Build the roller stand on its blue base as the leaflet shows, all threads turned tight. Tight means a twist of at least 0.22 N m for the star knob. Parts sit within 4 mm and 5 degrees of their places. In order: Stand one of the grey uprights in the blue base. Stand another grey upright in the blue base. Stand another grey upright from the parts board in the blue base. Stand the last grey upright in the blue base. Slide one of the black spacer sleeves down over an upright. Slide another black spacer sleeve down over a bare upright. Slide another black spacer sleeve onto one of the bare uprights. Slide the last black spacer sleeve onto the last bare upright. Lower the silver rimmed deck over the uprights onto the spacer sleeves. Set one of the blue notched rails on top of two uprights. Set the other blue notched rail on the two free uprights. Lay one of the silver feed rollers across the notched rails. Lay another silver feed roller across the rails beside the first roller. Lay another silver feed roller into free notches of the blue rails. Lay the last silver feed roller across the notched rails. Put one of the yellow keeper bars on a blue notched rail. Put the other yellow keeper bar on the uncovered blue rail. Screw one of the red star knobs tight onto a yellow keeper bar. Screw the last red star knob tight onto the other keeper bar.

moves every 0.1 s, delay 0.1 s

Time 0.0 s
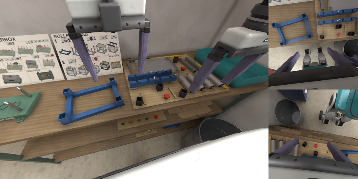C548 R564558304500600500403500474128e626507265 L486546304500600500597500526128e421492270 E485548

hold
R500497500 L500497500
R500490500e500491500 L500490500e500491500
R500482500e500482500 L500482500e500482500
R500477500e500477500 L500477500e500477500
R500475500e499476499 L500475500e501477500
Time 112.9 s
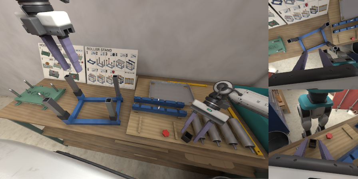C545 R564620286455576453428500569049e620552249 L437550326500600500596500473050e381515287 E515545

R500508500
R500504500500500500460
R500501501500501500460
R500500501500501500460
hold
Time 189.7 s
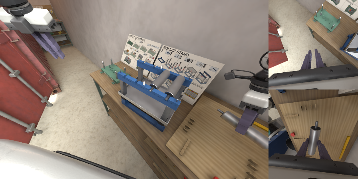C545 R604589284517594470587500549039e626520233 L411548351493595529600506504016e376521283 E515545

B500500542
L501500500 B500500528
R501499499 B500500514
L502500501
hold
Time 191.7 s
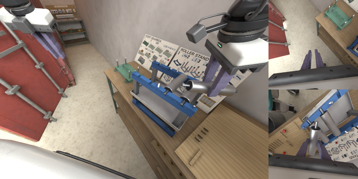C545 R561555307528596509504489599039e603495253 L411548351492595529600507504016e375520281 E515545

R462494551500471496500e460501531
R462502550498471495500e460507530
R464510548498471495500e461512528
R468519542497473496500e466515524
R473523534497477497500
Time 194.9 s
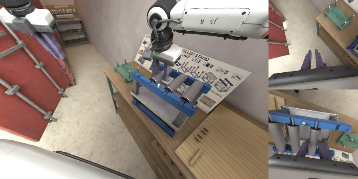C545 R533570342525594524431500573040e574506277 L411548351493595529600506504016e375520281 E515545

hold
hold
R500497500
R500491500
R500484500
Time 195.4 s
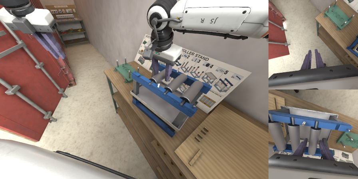C545 R533569342525594524431500573053e574506277 L411548351493595529600507504016e375520281 E515545

R500479500
R502479498501503500500
R509486496501510501500
R519491492501516503500
R532493488502523504500
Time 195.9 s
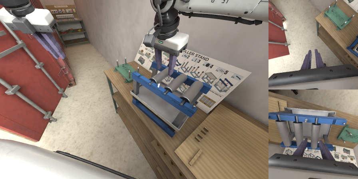C545 R536560341526594523439498579053e573502275 L411548351493595529600506504016e375520281 E515545

R541492484502527505500
R547493481502528505500
R551496479502528505500
R554501478502528505500
R556505478501528505500e538502475
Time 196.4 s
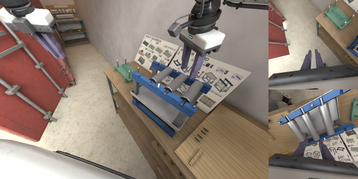C545 R560557331526596514486490598053e590500267 L411548351493595529600506504016e375520281 E515545

R556511478501528504500
R554517479502527504500
R551525481502526504500
R547533484502526504500
R540542488502527505500
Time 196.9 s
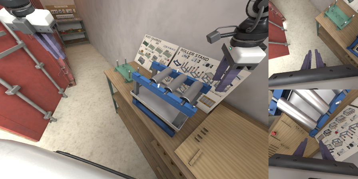C545 R590567320522597504538487592053e610505253 L411549351493595529600506504016e375521281 E515545

R531549491502527505500
R520551496502526504500e511521495
R510546499501522503500e505516500
R504532501501516502500e502511502
R501518501501510502500
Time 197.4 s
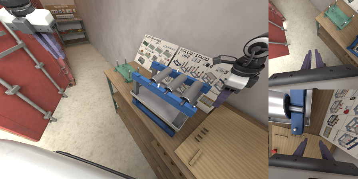C545 R602592316515599499576490564053e619517248 L411548351493595529600506504016e375520281 E515545

R500507501501504501500
R500501500
hold
hold
B500500498
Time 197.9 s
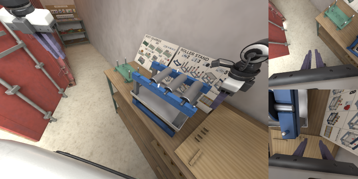C545 R602595317513599499580490560053e619519248 L411548351493595529600506504016e375520281 E515545

B500500492
B500500483
B500500472
L502500500 B500500462
R501500499 L502500501 B500500453
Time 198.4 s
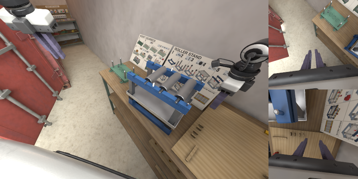C545 R602594317514599499580490560053e619519250 L411548351493595529600506504016e374520279 E515545

B500500445
B500500437
R501501500 B500500431
L501500500 B500500427
R501500499 B500500424
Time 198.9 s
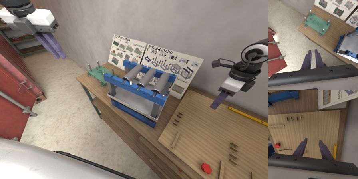C545 R603595317513599499580490560053e619519251 L412549351493596529600507504016e373520278 E515545

B500500422
B500500422
B500500423
B500500425
B500500428
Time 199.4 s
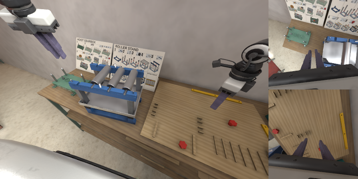C545 R603595316513599499580490560053e619519251 L412549351492596528600507504016e373520278 E515545

B500500433
R499500500 B500500440
B500500448
B500500456
L499500500 B500500465
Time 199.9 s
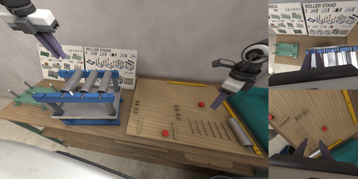C545 R602595316513599499580490560053e619519249 L412549351492596529600507504016e374520279 E515545

R500500501 L499500499 B500500475
R499500501 B500500485
R498500501 L498500499
hold
hold
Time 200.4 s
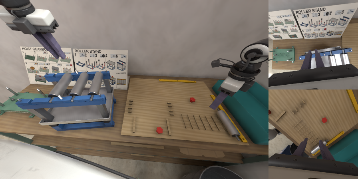C545 R602595317513599499580490560053e619519248 L411548351492595529600507504016e375520281 E515545

hold
hold
R506504498500503501500
R514509495501508501500
R525517491502516503500
R533522487502522504500
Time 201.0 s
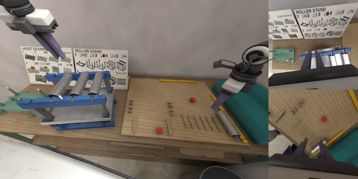C545 R605597316513599498583490555053e621520246 L411549351493595529600506504016e375520281 E515545

R539525485502526505500
R540525485502528505500
R538523486502527504500
R534521488502523503500
R524516492502516502500
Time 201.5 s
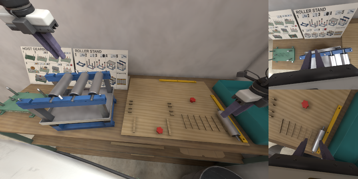C545 R625609308503600498599497510053e627528236 L411548351493595529600506504016e375521281 E515545

R513511496501510501500
R505507499501505501500
R501505500
R500502500500500500500
hold
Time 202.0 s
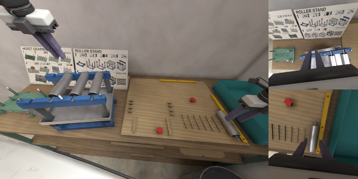C545 R632615306499600500600501492053e629531233 L411549351493595529600506504016e375521281 E515545

hold
R499506501500500499500
R499513502
R500520502e498504507
R501524500e498504507
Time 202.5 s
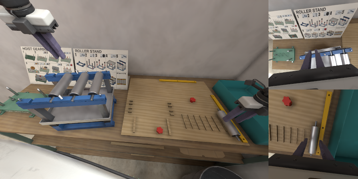C545 R632619306500600500600500492053e628532234 L411549351493595529600506504016e375521281 E515545

R500520500e499506503
R500513500e499504504
R500507500e500503502
R500503500
R500502499
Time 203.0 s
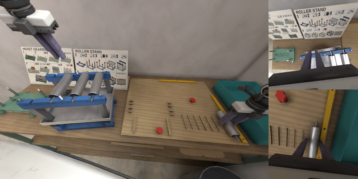C545 R632628306500600500600500492053e628535236 L411549351493595529600507504016e374521281 E515545

hold
hold
R500500500500500500460
R500500500500500500460
R500500500500500500460
R500500500500500500461
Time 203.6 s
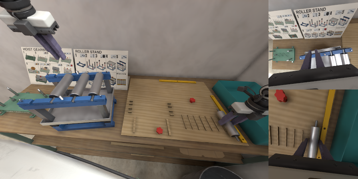C545 R632629306500600500600500492040e628535236 L411550351493595529600507504016e374521281 E515545

R500499500
R500493500
R500486500
R500476501
R500467501
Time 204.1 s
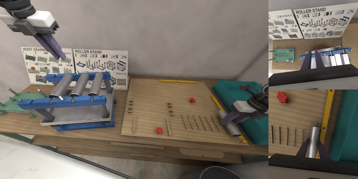C545 R632625306500600500600500492039e628534235 L411549351493595529600507504016e374521280 E515545

R500457501
R500451500
R499451500
R499455500e498483498
R500467500
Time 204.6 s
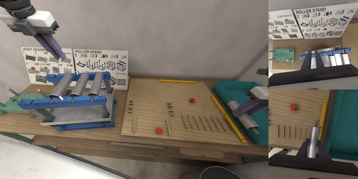C545 R632601306500600500600500492039e628527232 L411549351493595529600507504016e374521281 E515545

R500479500
R500490500
hold
hold
hold
B500500502
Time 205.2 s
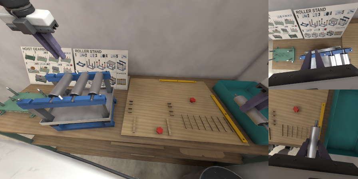C545 R632593306500600500600500492039e628523231 L411549351493595529600507504016e374521281 E515545

B500500508
B500500517
B500500527
R498498501 L498500499 B500500535
B500500543
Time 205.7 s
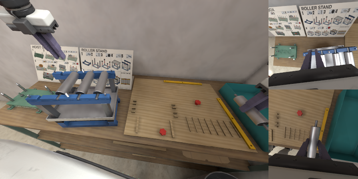C545 R632593306500600500600500492039e628523229 L411549351492595529600507504016e375521282 E515545

B500500551
B500500558
L499500500 B500500563
B500500568
R499499501 B500500573
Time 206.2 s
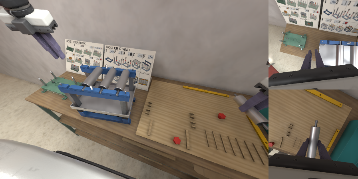C545 R632593307500600500600500492039e628523228 L411549351493595529600506504016e376521283 E515545

L499500499 B500500577
B500500579
B500500580
B500500581
B500500580
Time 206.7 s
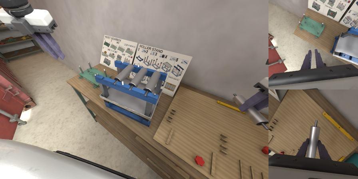C545 R631593307500600500600500492039e628523228 L411549351493595529600506504016e376521284 E515545

B500500578
B500500576
B500500572
L500500500 B500500567
B500500561
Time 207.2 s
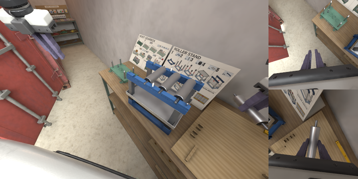C545 R631593307500600500600500492039e628523229 L411549351493595529600506504016e376521283 E515545

R501499499 B500500555
B500500548
L501500500 B500500541
B500500532
R500499499 B500500523
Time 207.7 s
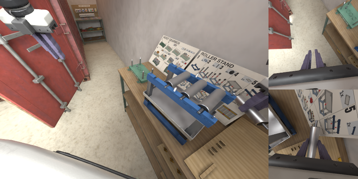C545 R632593307500600500600500492039e628523230 L411549351493595529600506504016e375521282 E515545

B500500514
R501498499 L501500500 B500500506
hold
hold
hold
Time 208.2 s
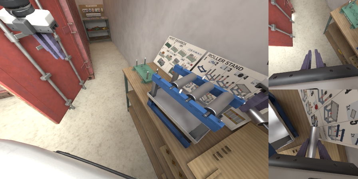C545 R632593306500600500600500492039e628523231 L411549351493595529600506504016e374521281 E515545

hold
R496492504
R492484510500501500500
R485472519500504500500
R479463527500506501500
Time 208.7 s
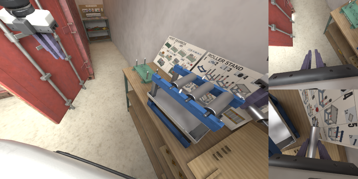C545 R630588309500600500600500490039e627522233 L411549351492595529600507504016e374521281 E515545

R473458531500508501500
R470457533501511501500
R466459533501513501500
R462462532500514501500
R458466531500515500500
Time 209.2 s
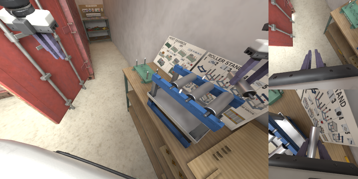C545 R613566327498600500596502471039e616513250 L411549351492595529600507504016e374521281 E515545

R453471530501516500500
R449478526500517500500
R445485523500517500500
R442493519500517500500e465492520
R441500515500517500500e468494516
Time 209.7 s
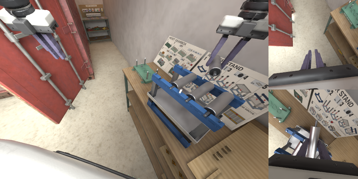C545 R586554341498600501582502443039e595506267 L411549351492595529600507504016e374521281 E515545

R441506511500518499500
R442512508499517499500
R446516504499516499500
R454517502500514499500
R469514501500510500500
